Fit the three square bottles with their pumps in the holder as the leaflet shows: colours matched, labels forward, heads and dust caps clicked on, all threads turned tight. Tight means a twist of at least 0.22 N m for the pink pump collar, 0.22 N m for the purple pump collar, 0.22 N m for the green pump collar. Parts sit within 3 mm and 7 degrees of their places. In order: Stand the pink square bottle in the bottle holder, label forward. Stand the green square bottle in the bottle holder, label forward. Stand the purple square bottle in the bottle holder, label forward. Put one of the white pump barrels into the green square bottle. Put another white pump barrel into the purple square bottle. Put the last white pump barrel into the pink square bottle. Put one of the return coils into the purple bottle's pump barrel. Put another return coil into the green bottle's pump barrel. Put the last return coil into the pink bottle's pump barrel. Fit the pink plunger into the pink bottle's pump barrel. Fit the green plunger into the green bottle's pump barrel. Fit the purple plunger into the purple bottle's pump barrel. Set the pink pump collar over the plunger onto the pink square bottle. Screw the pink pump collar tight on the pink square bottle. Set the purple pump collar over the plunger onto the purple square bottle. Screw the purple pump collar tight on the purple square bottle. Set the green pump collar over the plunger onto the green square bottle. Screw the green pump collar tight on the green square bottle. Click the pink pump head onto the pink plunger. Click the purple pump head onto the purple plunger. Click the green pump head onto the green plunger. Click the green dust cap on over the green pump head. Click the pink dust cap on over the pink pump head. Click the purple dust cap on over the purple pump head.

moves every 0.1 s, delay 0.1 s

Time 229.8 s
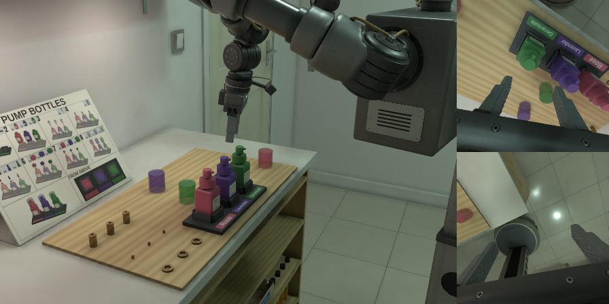C521 R575576648500600500563500578110e634494654 L497604547490599501489500401062e483503498

L460525486499483496500
L462535486500483496500
L461539487501483496500
L462540487501483496500
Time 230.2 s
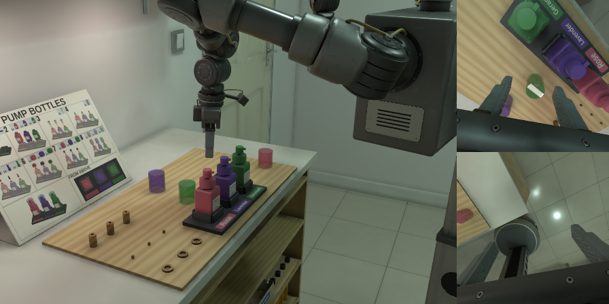C521 R574576648500600500563500578110e634494654 L482616542496600500512500401062e477513491

L463536487500484496500
L474526491501489498500
L486517495501494499500
hold
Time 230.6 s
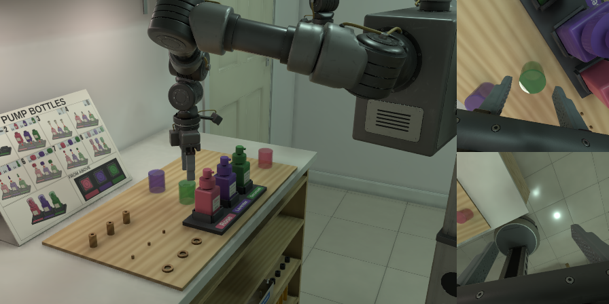C521 R574576648500600500563500578110e634494654 L471627537500600500528500404062e474523486

L500502500
hold
hold
hold
L499504500500490500500
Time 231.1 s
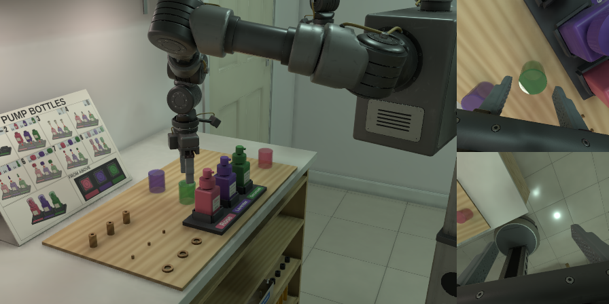C521 R574576648500600500563500578110e634494654 L471628537500600500528500404062e474523486

L499509500500482500500
L500513500500484500500
L500515500
L500518500
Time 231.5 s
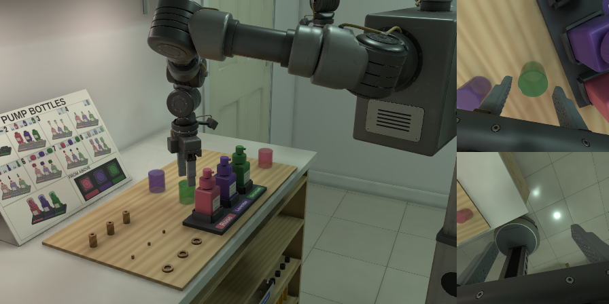C521 R574576648500600500563500578110e634494654 L471631537500600500544500410062e473527487

L500522499
L500521500
L500518500
L500512500
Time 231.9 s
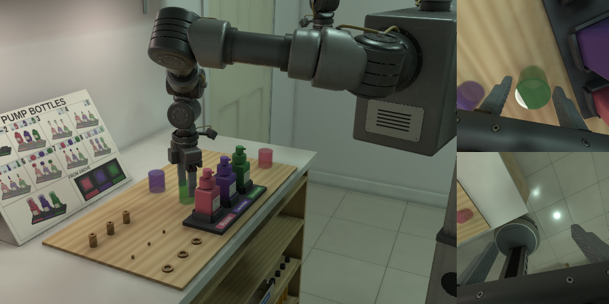C521 R574576648500600500563500578110e634494654 L471639537500600500544500410062e473533488

L500507499500500500472
L500503500
hold
hold
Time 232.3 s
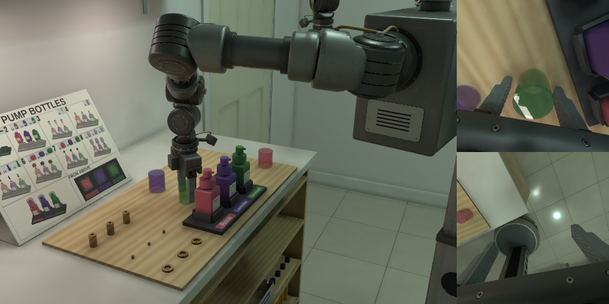C521 R574576648500600500563500578110e634494654 L471642537500600500544500410050e473534489

hold
hold
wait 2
L500494500
L501487500
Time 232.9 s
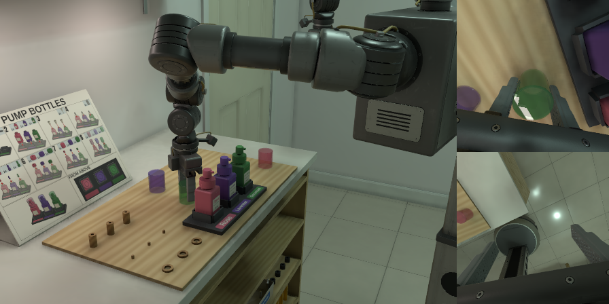C521 R574576648500600500563500578110e634494654 L471642537500600500544500410046e473534488

L504475501
L509465503
L521453508
L533446512
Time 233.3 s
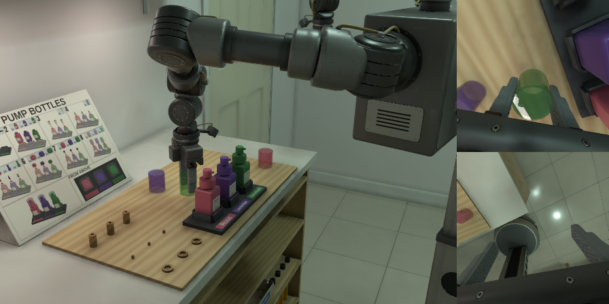C521 R574576648500600500563500578110e634494654 L473632538500600501544501410046e474526487

L541442514499500500500
L543446514
L544455514
L543467514
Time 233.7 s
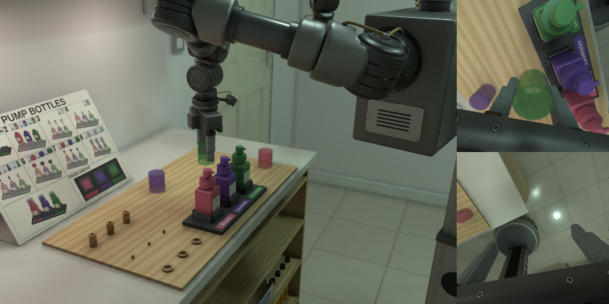C521 R574576648500600500563500578110e634494654 L488611544500600500544500410046e478512491

L542481514
L538492513e512489524
L528499510
L516502506
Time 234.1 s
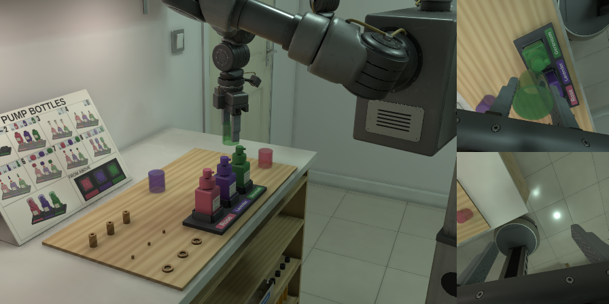C521 R574576648500600500563500578110e634494654 L503604550500600500544500410046e482507500

L507502502
hold
hold
hold
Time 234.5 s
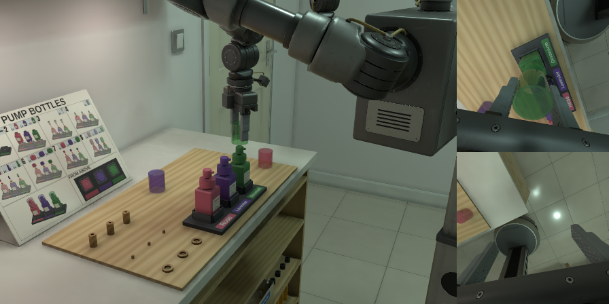C521 R574576648500600500563500578110e634494654 L506604551500600500545500410046e482508501

hold
L501504500
L500508499
L500512499
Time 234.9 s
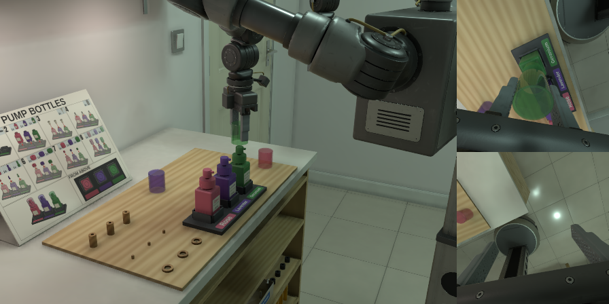C521 R574576648500600500563500578110e634494654 L506605551500600500544500410046e482509501

L500513500
L500518500
L499521500
L499520500
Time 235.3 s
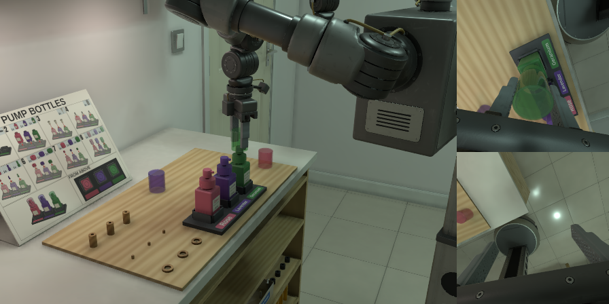C521 R574576648500600500563500578110e634494654 L506611551500600500544500410046e481514503

L500516500
L500512500
L500510500
L500508500
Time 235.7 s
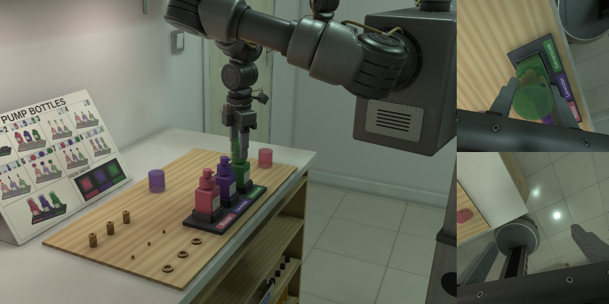C521 R574576648500600500563500578110e634494654 L506617551500600500544500410046e480518504

L501508500
L500509500
L500510500
L500510500
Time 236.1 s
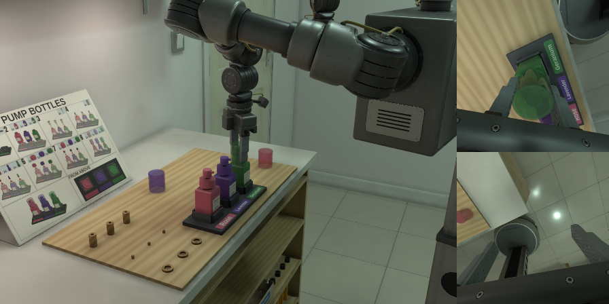C521 R575576648500600500563500578110e634494654 L506619551500600500544500410046e480519505

hold
hold
L500505500
L500500500
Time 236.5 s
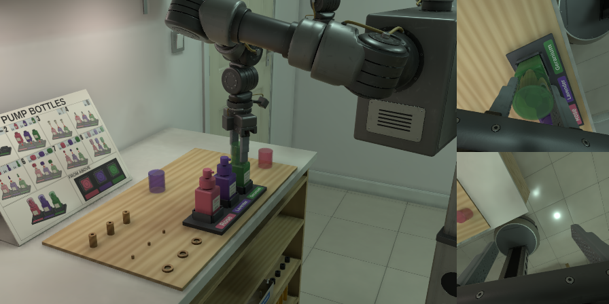C521 R575576648500600500563500578110e634494654 L506619551500600500545500410046e480519505

L500497500
L500494500
L500492500
L500492500
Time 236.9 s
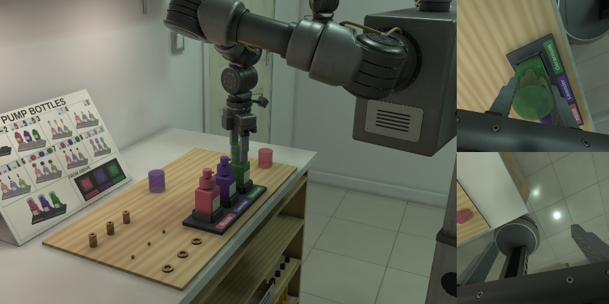C521 R574576648500600500563500578110e634494654 L506618551501600500544499410046e480518504

hold
L500497500
hold
hold
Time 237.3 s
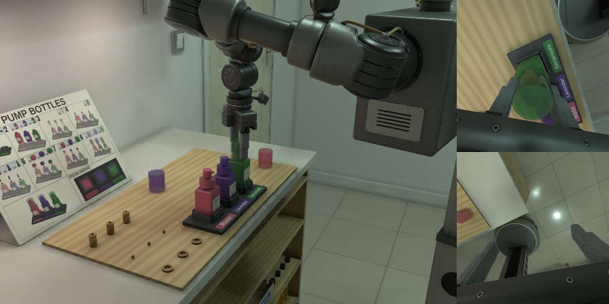C521 R574576648500600500563500578110e634494654 L506617551500600500544500410046e480517504

hold
L500503499
L500507500
L500508500
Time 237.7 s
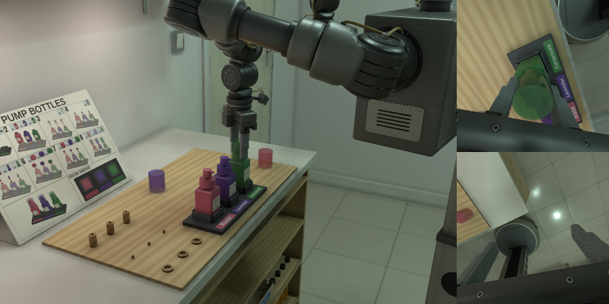C521 R574576648500600500563500578110e634494654 L506618551500600500545500410046e480518504

L500505500500500500514
hold
hold
hold
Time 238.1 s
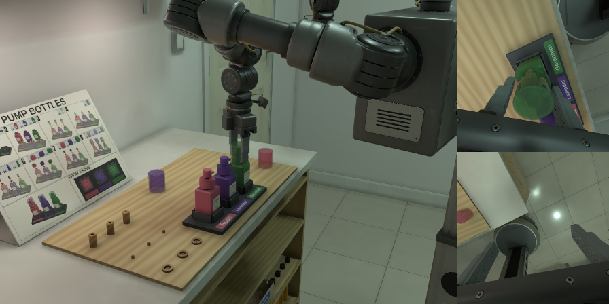C521 R574576648500600500563500578110e634494654 L506619551500600500545500410060e480519504

hold
hold
L500493500
L500484500
L500470500e504476493
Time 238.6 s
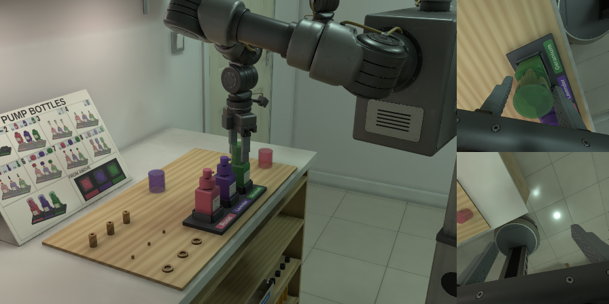C521 R574576648500600500563500578110e634494654 L506617551500600500544500410060e480517504

L502461502500500500503e507469493
L506461512
L512469523
L518485535
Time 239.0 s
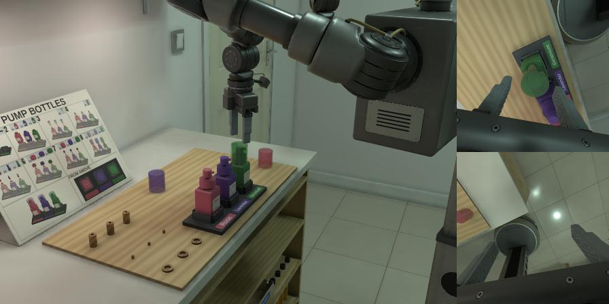C521 R574576648500600500563500578110e634494654 L508603555500600500544500410063e484507505

L520500541
L522514545
L522522544
L522530544
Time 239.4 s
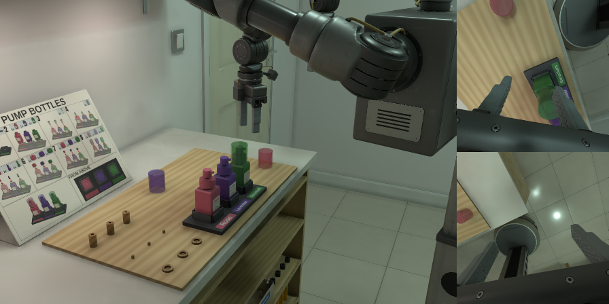C521 R574576648500600500563500578110e634494654 L515606572500600499545499410063e491510521

L522535544
L522537544
L521536544
L520532542
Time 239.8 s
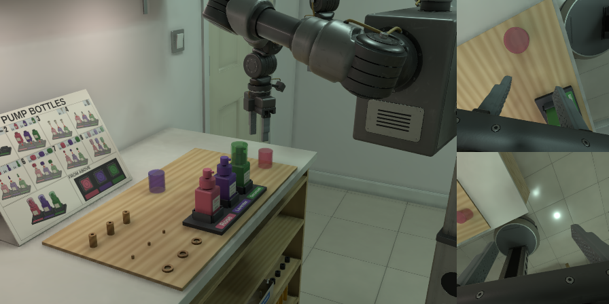C521 R574576648500600500563500578110e634494654 L523619589501600499544499410063e502522538

L518527536
L512519524
L506512512
L500505503
